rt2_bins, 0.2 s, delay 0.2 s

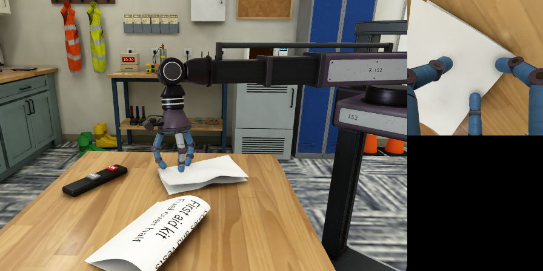R 683 -310 931, 8 18 -98, -40 -90 -20, 62, tips 0 -41 147, 33 19 147, -33 19 147. Camera 1148 289 1260, -65 -69 -31, -73 68 1

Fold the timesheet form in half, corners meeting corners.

0 128 128 123 128 128 128 144 128 128 128 128 128 128 128 128 128
